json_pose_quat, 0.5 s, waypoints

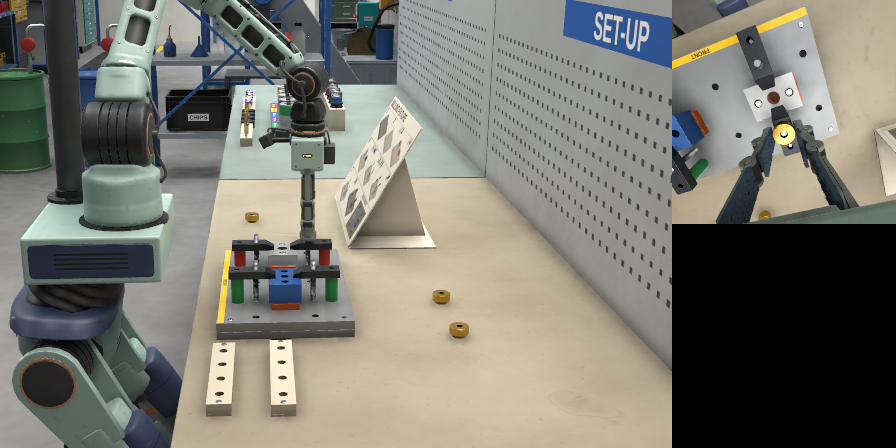R 354 167 107, 0 1 -100, 9 100 1, 31. Base. Camera 254 -1526 630, 9 95 -29, 100 -9 1
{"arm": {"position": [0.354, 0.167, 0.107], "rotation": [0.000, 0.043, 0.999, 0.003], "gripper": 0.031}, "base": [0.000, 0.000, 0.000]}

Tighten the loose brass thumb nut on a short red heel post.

{"arm": {"position": [0.353, 0.168, 0.106], "rotation": [0.000, -0.208, 0.978, 0.004], "gripper": 0.046}, "base": [0.000, 0.001, 0.000]}
